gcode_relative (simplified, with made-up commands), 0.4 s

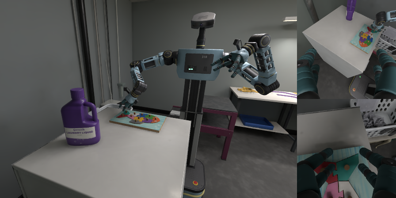R 388 -483 68, -11 -61 -78, -98 17 1, 50, tips 19 -34 131, 19 33 131, -19 33 131, -19 -32 131. L 443 114 382, 34 -69 -64, -85 -52 10, 112, tips 19 66 131, 19 -66 131, -19 -66 131, -19 66 131. Base. Camera 1255 -29 464, -90 -28 -33, -31 95 2

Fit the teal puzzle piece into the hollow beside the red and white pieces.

T1 G91 G1 X6.2 Y26.9 Z64.2 A0.1 B-0.4 C7.9 S52.5
